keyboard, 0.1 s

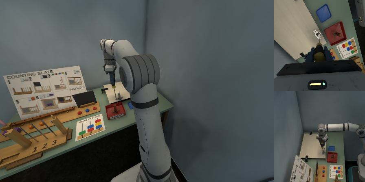R -167 314 569, -1 100 -1, 0 -1 -100, 31. Base. Camera 515, 0 58 82, 100 0 0

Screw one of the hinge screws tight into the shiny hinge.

> d1 q12 x31
